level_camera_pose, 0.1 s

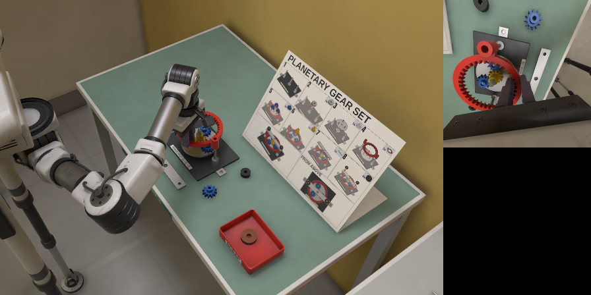R -90 972 868, 0 100 0, -51 0 -86, 16. Base. Camera 1932, 0 76 65, 100 0 0
R478743467500600500449500414016 B500500500

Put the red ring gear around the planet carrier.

R478744467500600500449501414000
